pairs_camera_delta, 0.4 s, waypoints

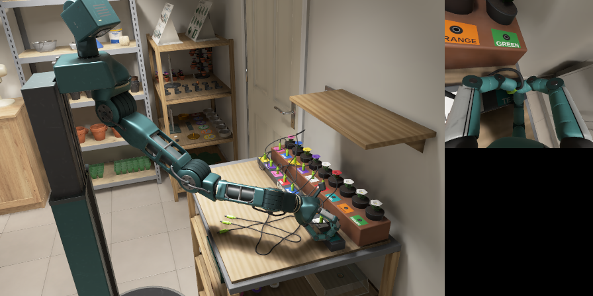R 360 264 1132, 81 59 -4, -32 38 -87, 1, tips 0 -13 134, 3 2 134, -8 5 134. Base. Camera 808, -5 -90 -43

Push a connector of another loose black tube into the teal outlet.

position x=+0 y=-3 z=-3 rotation rx=+0.1 ry=-0.5 rz=+0.6 grip=+7 thumb thumb_x=+0 thumb_y=+18 thumb_z=-13 index index_x=-20 index_y=-11 index_z=-22 middle middle_x=+20 middle_y=-12 middle_z=-19 | base forward=+0 left=+0 turn_left=+0.0
